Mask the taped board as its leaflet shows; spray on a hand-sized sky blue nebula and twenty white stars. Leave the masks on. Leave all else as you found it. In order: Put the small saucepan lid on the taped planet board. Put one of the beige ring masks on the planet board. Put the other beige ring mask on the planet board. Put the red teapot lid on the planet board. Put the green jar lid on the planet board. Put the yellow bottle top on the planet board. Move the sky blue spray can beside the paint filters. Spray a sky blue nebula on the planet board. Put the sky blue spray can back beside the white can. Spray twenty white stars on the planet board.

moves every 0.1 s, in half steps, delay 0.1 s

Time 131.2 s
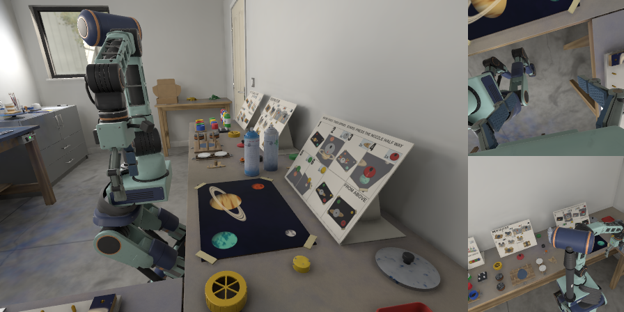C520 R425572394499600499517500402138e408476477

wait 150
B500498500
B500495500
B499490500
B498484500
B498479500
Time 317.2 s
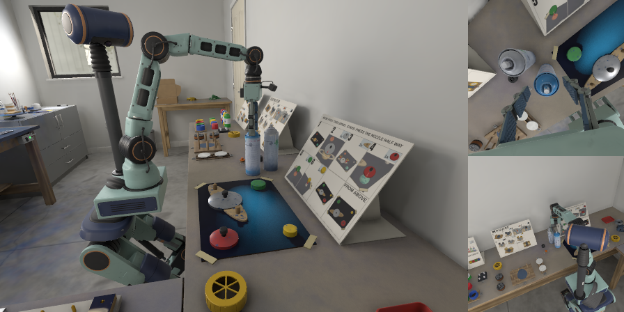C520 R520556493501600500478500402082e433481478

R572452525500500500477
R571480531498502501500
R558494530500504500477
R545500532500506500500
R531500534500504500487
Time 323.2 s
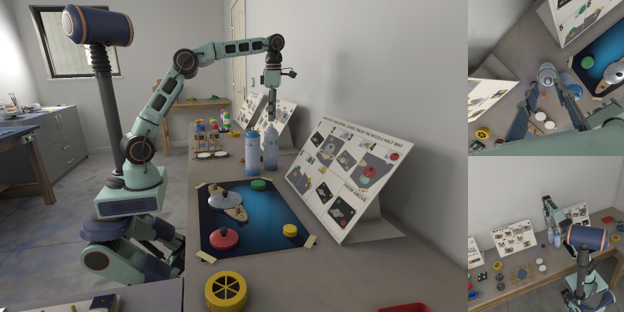C520 R540547505500600500474500404040e456494488

hold
hold
hold
hold
hold
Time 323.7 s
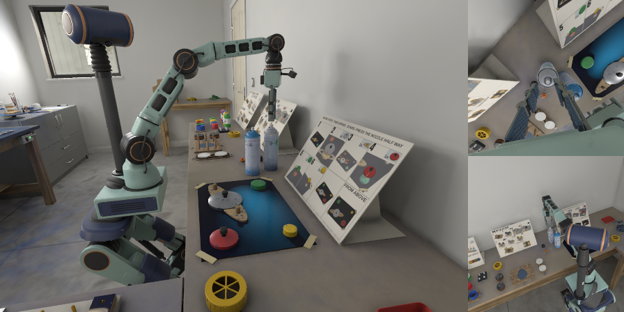C520 R540547505500600500474500404040e456494488

hold
hold
hold
hold
hold
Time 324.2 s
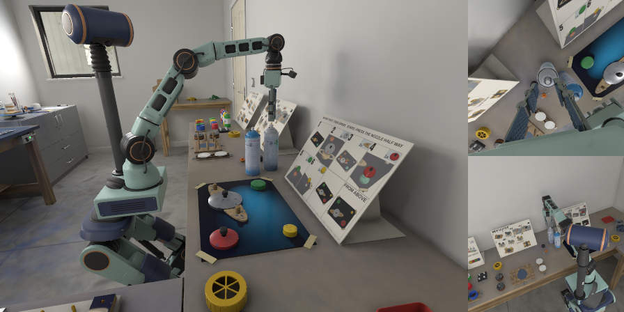C520 R540547505500600500474500404040e456494488

hold
hold
hold
hold
hold
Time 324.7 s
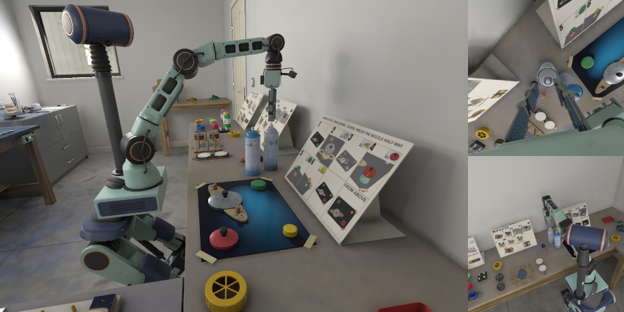C520 R540547505500600500474500404040e456494488

hold
hold
hold
hold
hold
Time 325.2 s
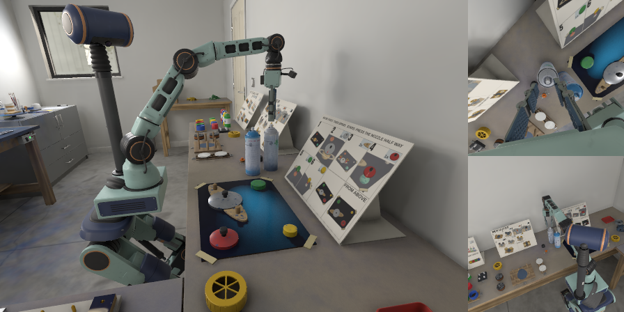C520 R540547505500600500474500404040e456494488

hold
hold
hold
hold
hold
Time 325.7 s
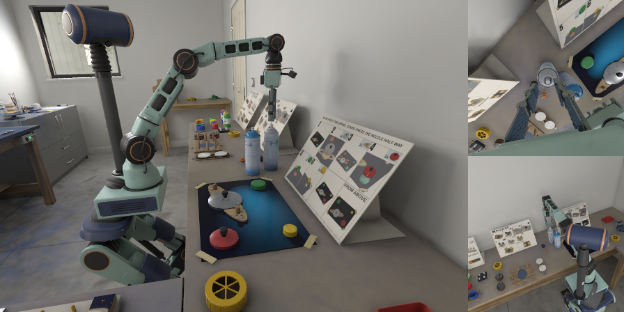C520 R540547505500600500474500404040e456494488

hold
hold
hold
hold
hold
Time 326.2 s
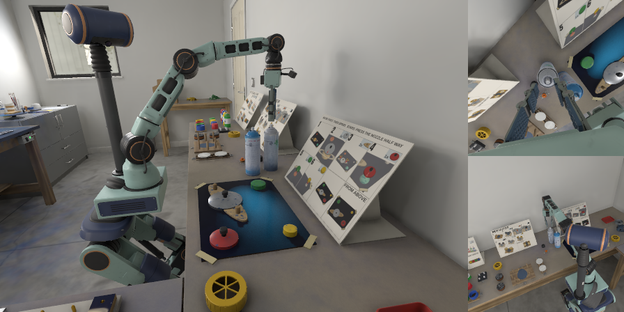C520 R540547505500600500474500404040e456494488

hold
hold
hold
hold
hold
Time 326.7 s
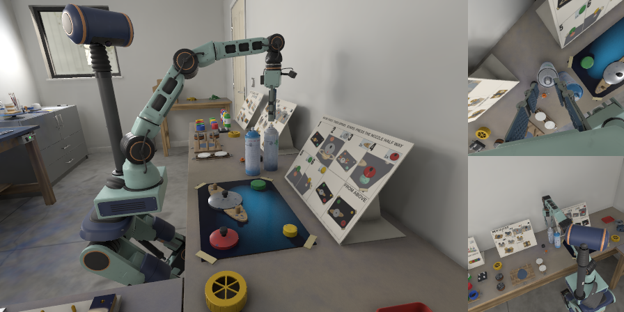C520 R540547505500600500474500404040e456494488

hold
hold
hold
hold
hold
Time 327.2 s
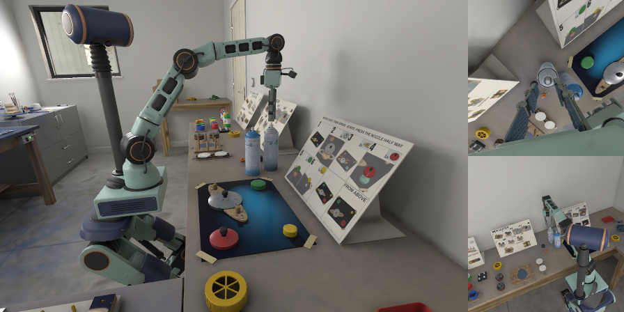C520 R540547505500600500474500404040e456494488

hold
hold
hold
R500506497500502500500
R499512496500504500500
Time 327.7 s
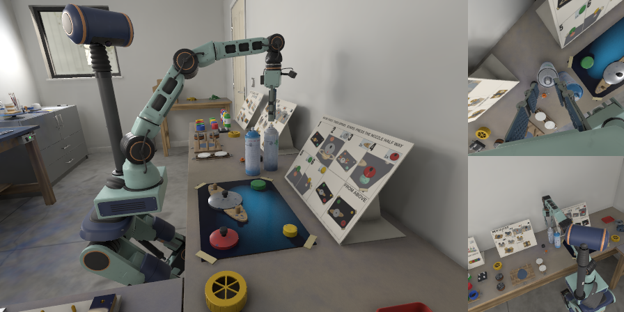C520 R540547505500600500474500404040e456494488

R497522495500506500500
R497530495500508500500
R499530496e493498510
R500520497e495500511
R498510501e498500504
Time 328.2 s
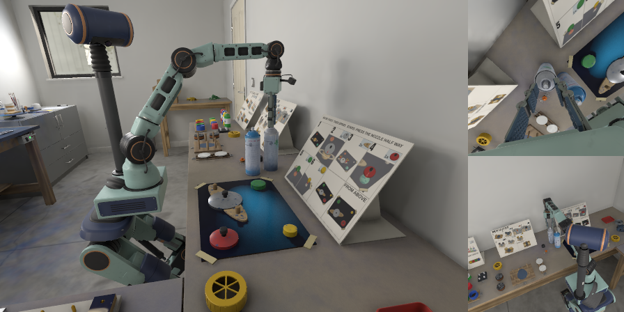C520 R540554504500600500469500405040e454493489

hold
hold
R500500500500500500460
hold
hold
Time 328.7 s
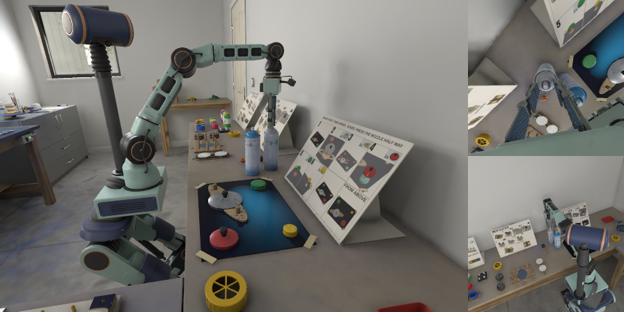C520 R540555504500600500469500405033e454493489

hold
hold
hold
hold
hold
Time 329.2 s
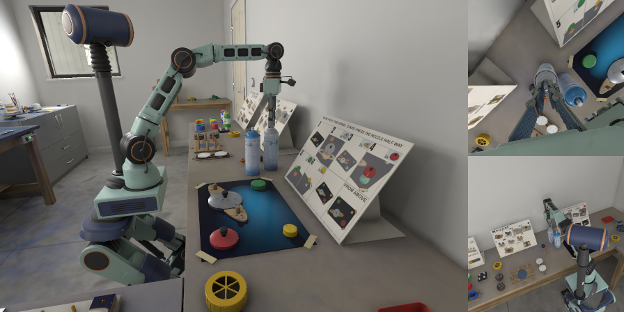C520 R540555504500600500469500405010e454493489

hold
hold
hold
R500498500
R500496500500502500500
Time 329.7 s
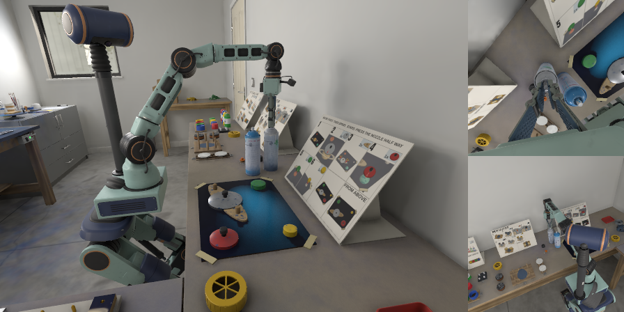C520 R540555504500600500469500405010e454493489

R500496500500508500500
R500496500500518500500
R500498500500534500500
R500498500498550501500
R500498500498562501500
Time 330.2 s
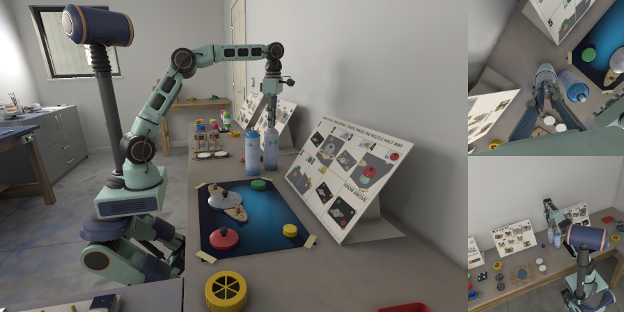C520 R540554504500600500451500413010e454493490

R500498500499568498500
R499498498499572498500
R498496501500572500500
R501498502500574500500
R500498500498570501500
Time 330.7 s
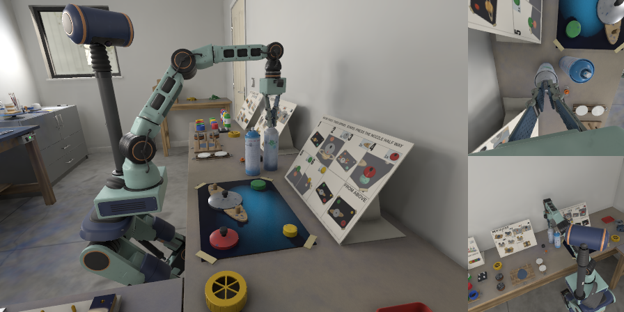C520 R540554504500600500408500461010e453494493

R500498500500566500500
R499498498500556500500
R497496500500540500500
R500498500500526500500
R500498493503512500500
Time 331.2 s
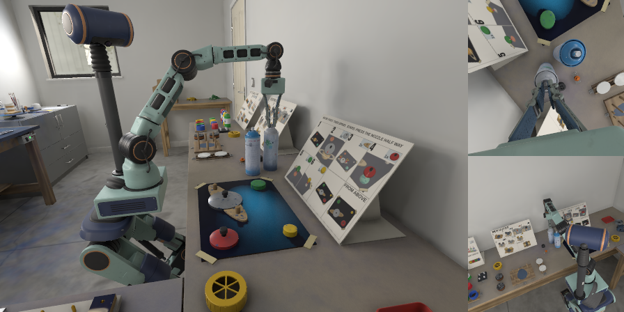C520 R540554504500600500401500511010e453495495

R497498482509504499500
R494498467515500497500
R493498456522500497500
R492502444529500496500
R492504437532500497500
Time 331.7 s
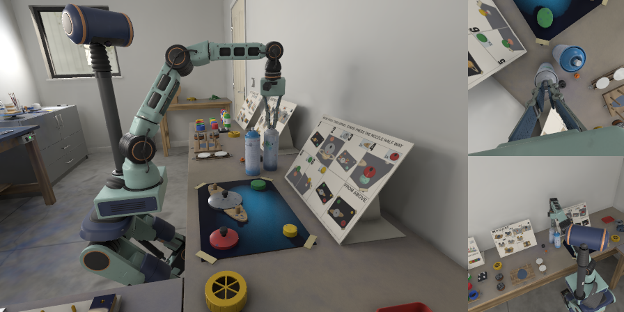C520 R539554498502599511401500514010e450491489

R491508435531500495500
R492512440531500495500e496488459
R492514444528500495500
R495514452525500497500
R496512466518500497500
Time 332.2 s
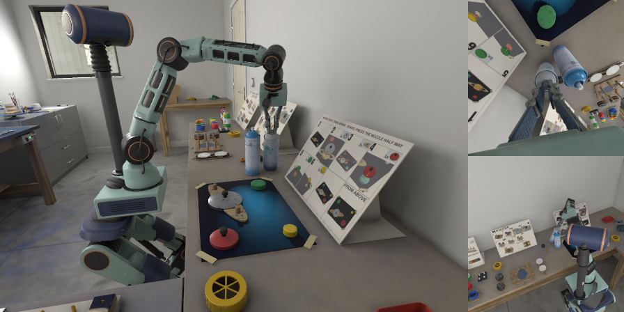C520 R536557480506590543401500514010e448486476

R498508480510500497500
R499504491
hold
hold
hold
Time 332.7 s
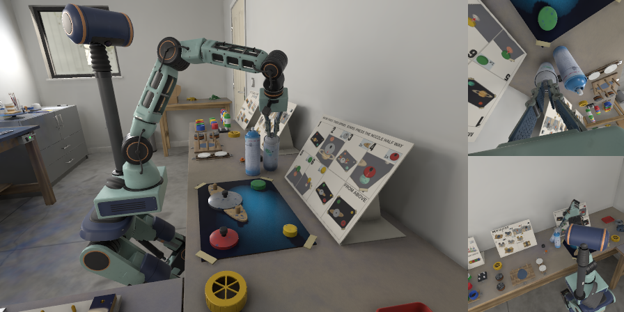C520 R536558476507586550401500514010e449486472

hold
hold
hold
hold
hold
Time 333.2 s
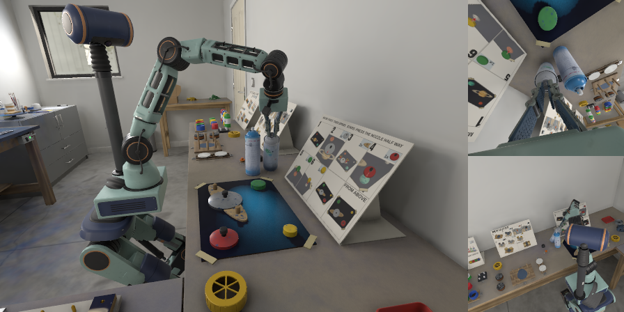C520 R536558476507587550401500514010e449486472

hold
hold
hold
hold
hold
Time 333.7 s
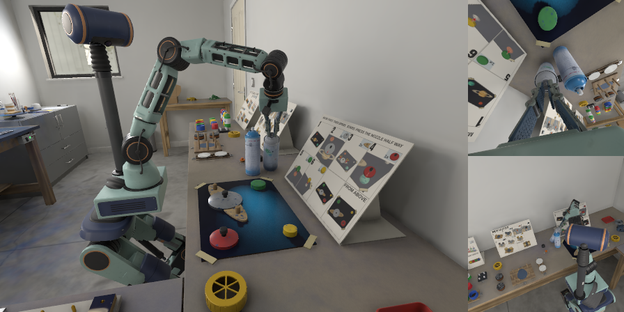C520 R536558476507587550401500514010e449486472

hold
hold
hold
hold
hold
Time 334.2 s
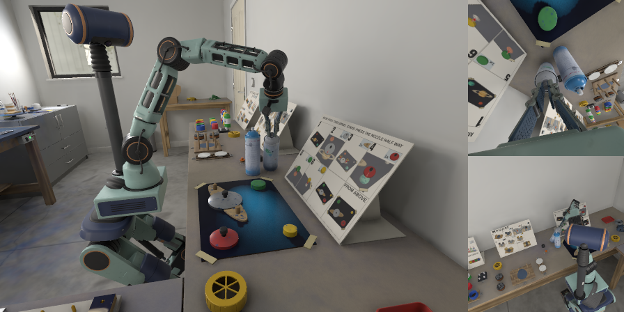C520 R536558476507587550401500514010e449486472

hold
hold
hold
hold
hold
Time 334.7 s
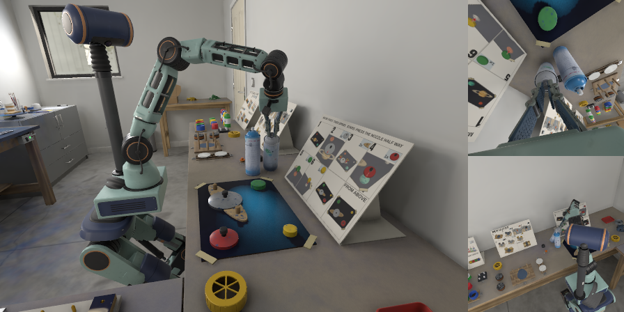C520 R536558476507587550401500514010e449486472

hold
hold
hold
hold
hold
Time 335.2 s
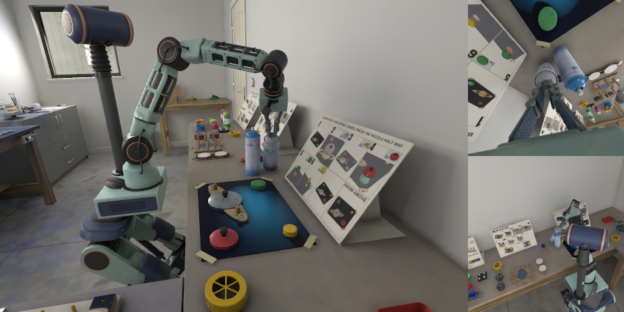C520 R536558476507587550401500514010e449486472

hold
hold
hold
hold
hold
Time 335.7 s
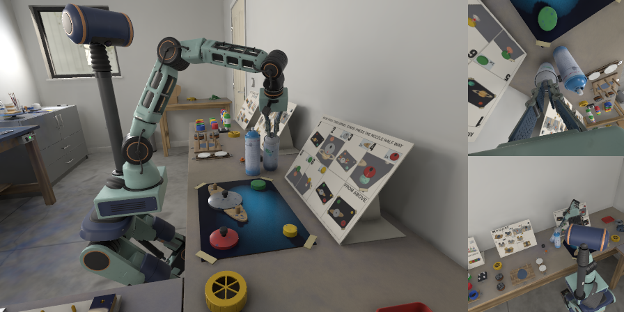C520 R536558476507587550401500514010e449486472

hold
hold
hold
hold
hold
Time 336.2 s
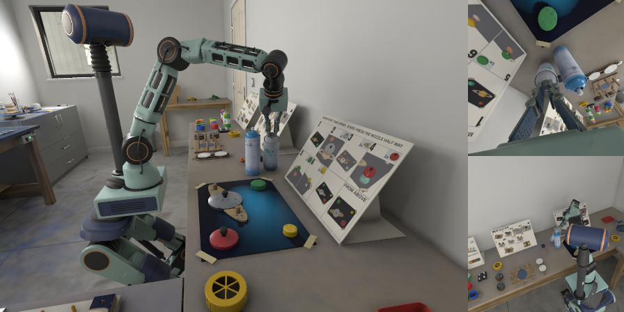C520 R536558476507587550401500514010e449486472

hold
hold
hold
hold
hold
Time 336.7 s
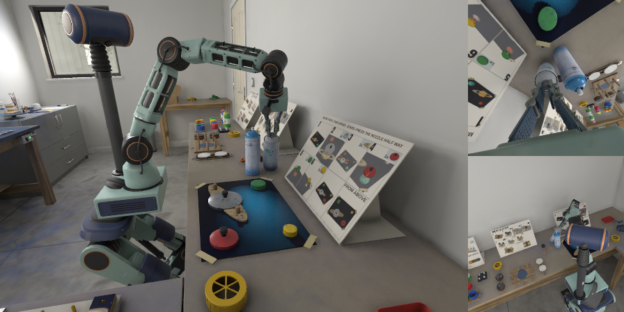C520 R536558476507587550401500514010e449486472

hold
hold
hold
hold
hold
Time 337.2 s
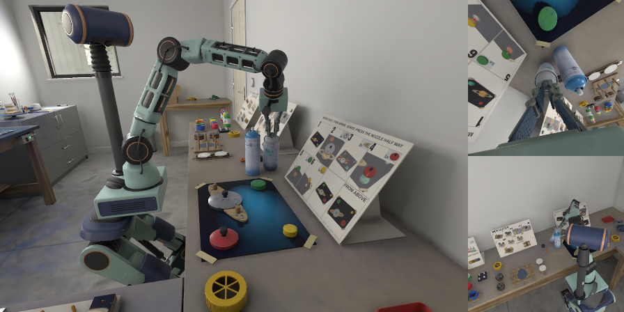C520 R536558476507587549401500514010e449486472

hold
hold
hold
hold
hold
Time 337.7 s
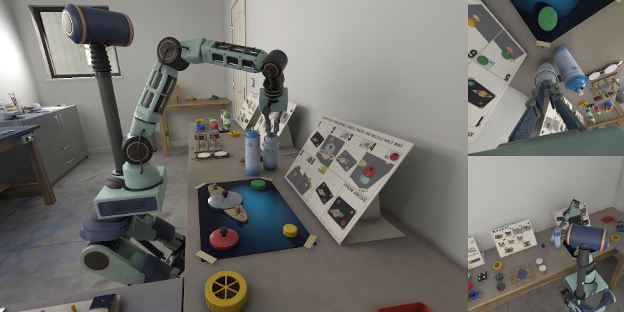C520 R536558476507587549401500514010e449486472

hold
hold
hold
hold
hold
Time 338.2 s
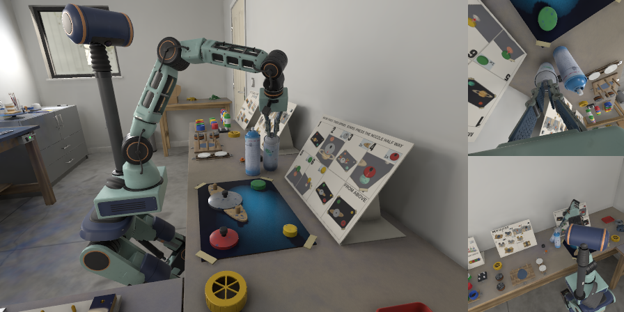C520 R536558476507587549401500514010e449486472

hold
hold
hold
hold
hold
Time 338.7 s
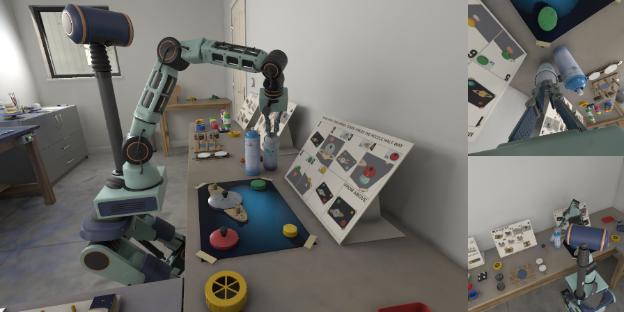C520 R536558476507587549401500514010e449486472

hold
hold
hold
hold
hold
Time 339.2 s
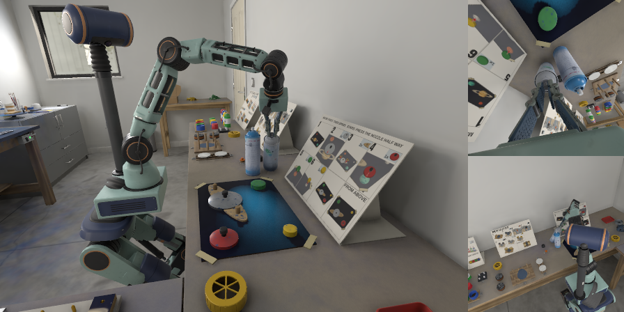C520 R536558476507587549401500514010e449486472

hold
hold
hold
hold
hold
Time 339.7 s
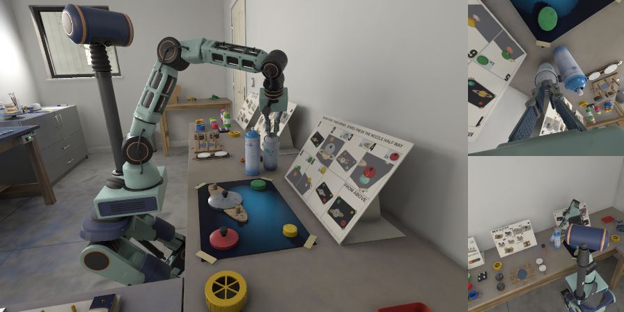C520 R536558476507587549401500514010e449486472

R501504504
R501508504
R501510504
hold
hold
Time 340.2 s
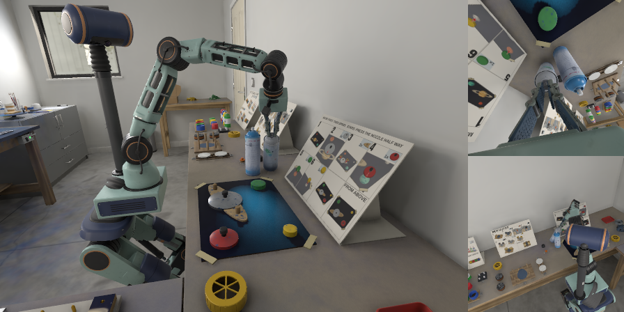C520 R536558476507587550401500514010e449486472

hold
hold
hold
hold
hold
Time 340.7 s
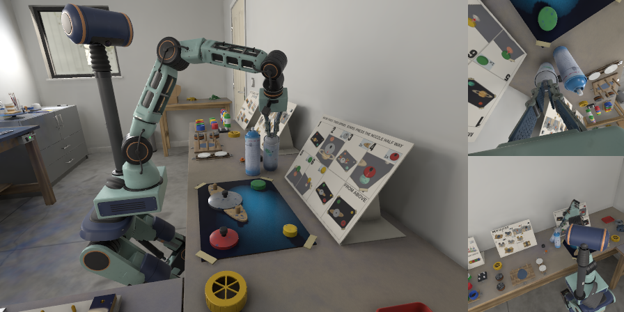C520 R536558476507587550401500514010e449486472

hold
hold
R502510506
R502512506
hold
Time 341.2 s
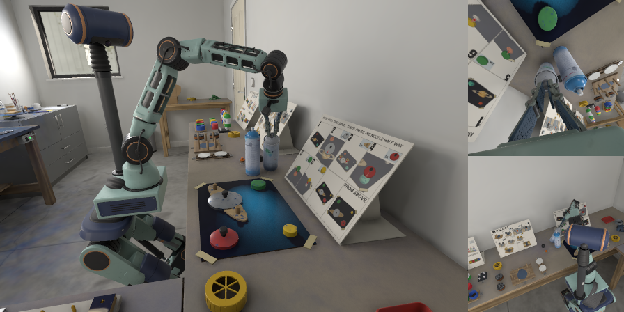C520 R536558476507587550401500514010e449486472

hold
hold
hold
hold
hold
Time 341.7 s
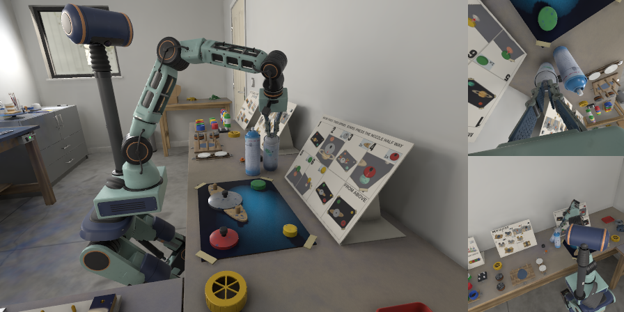C520 R536558476507586550401500514010e449486472

hold
hold
hold
hold
hold
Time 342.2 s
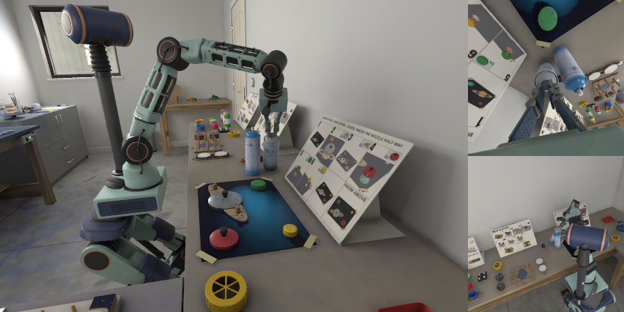C520 R536558476507586550401500514010e449486472

hold
hold
hold
hold
hold
